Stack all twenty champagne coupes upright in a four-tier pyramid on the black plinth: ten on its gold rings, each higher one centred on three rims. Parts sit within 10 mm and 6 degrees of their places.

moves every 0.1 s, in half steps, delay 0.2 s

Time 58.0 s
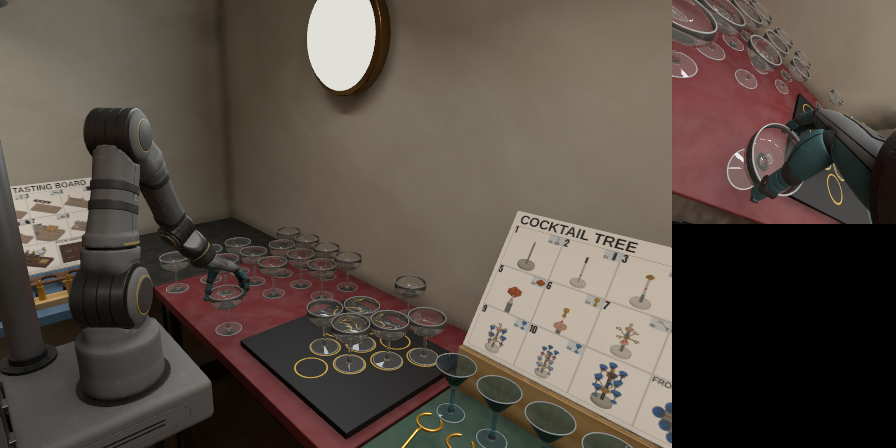C518 R434628508500600500588500548077t513490603i518580605m503580605e411523440

R552462502t501537502i499478499m501485499
R587468506500498500500t501539502i498477500
R612472506500496500500i498476500m501484499
R630476506
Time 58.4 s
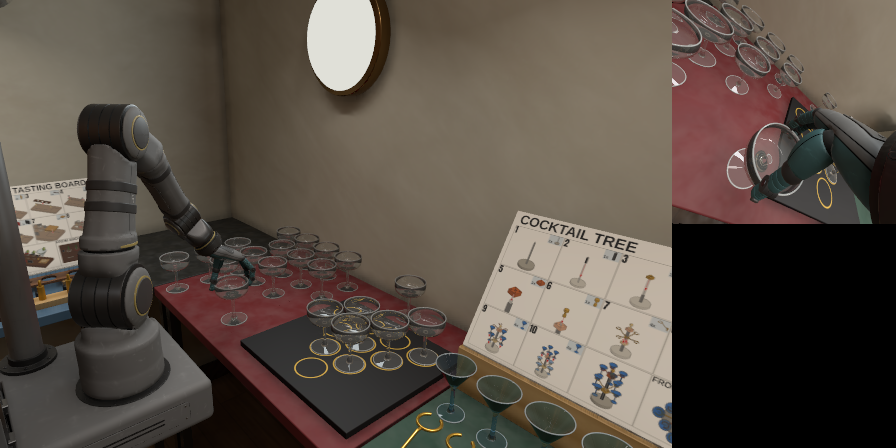C518 R441621508500600500588500548077t513491604i519580605m503581605e413521435

R638478505500494500500
R639480506
R639482506501494498500
R639486506501494498500
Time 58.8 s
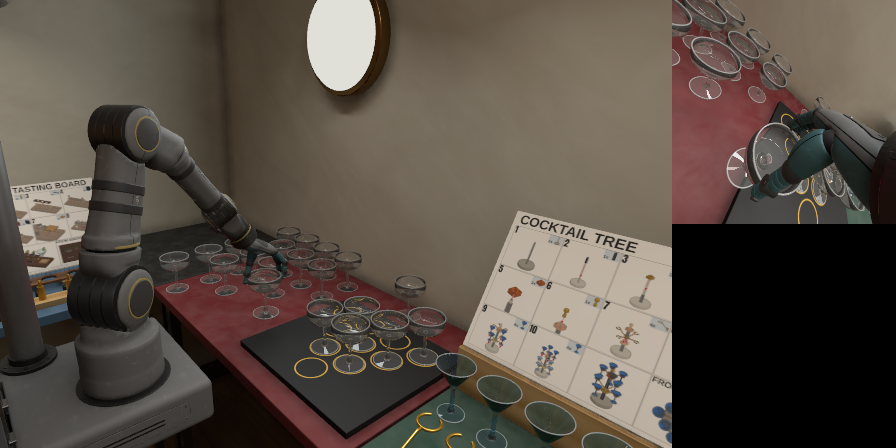C518 R461618509499600499586501550077t513492604i518581605m503581605e416522436

R638492505501494498500
R636498504501494498500
R628502502501494498500
R605510498
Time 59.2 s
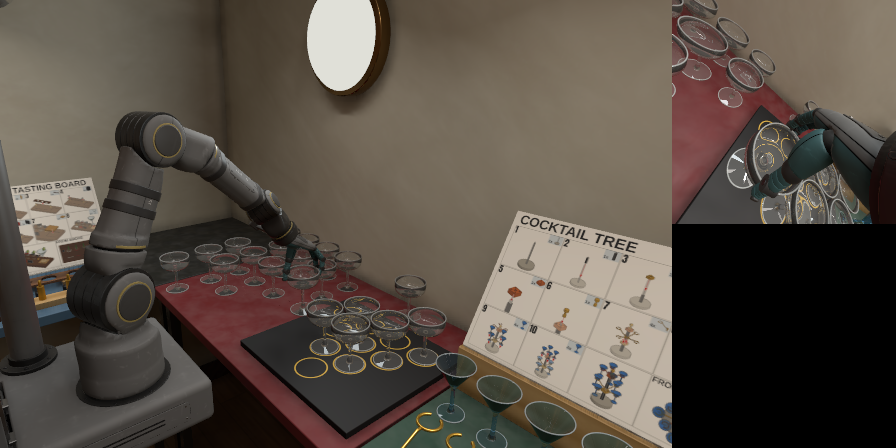C518 R487616510500600499585500553077t513492604i518581605m503581605e427526442

R577518491
R544528484
R521530480
R506524481t500537502m501483499
